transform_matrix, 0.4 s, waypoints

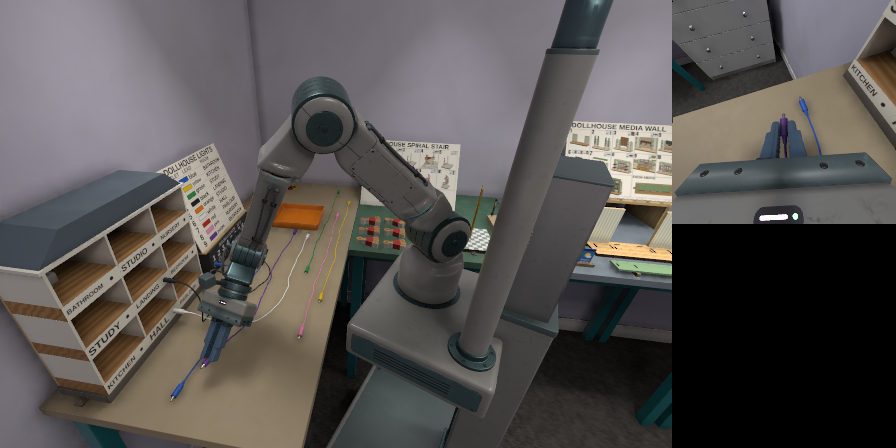R 386 407 867, -8 69 -72, 99 12 0, 11. Base. Camera -57 652 1426, 45 -75 -49, -86 -52 2
matrix: -0.088 0.993 -0.085 0.386 0.714 0.122 0.690 0.407 0.695 0.000 -0.719 0.867; gripper: 0.011
base: 0.000 0.000 0.000

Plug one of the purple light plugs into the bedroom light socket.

matrix: 0.220 0.952 0.212 0.442 0.684 -0.306 0.663 0.335 0.696 -0.001 -0.718 0.904; gripper: 0.000
